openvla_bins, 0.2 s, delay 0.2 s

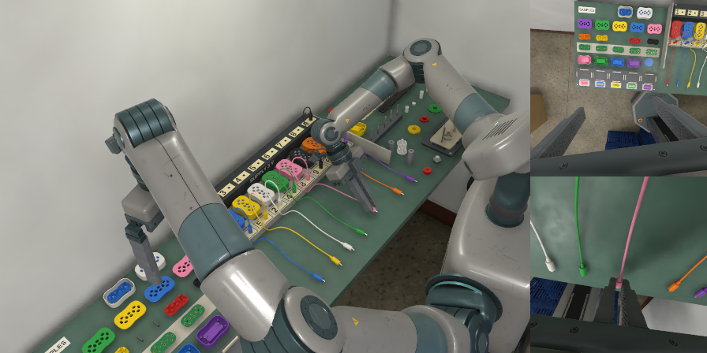R 305 83 1625, 53 79 30, 60 -60 53, 11. L -147 119 949, 7 71 70, 48 -64 60, 128. Base. Camera 1264, -7 -71 -70

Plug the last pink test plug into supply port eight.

114 94 131 143 115 143 1 128 128 128 128 128 128 255 128 128 128
